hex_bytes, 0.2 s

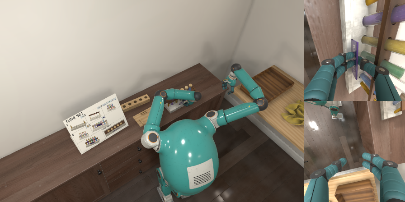R 611 1344 1216, -1 100 1, -37 -1 93, 38, tips 0 -28 145, 12 27 146, -12 27 147. L 299 1526 1244, -26 85 46, -43 -53 73, 2, tips 0 11 146, 12 -9 147, -12 -7 147. Base. Camera 2382, 1 77 63, 100 -2 0

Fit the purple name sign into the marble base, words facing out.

800800800800800800B348008008008008008008008008007FF7FB81478B806807FFF8008008008008008008007F1807800800800
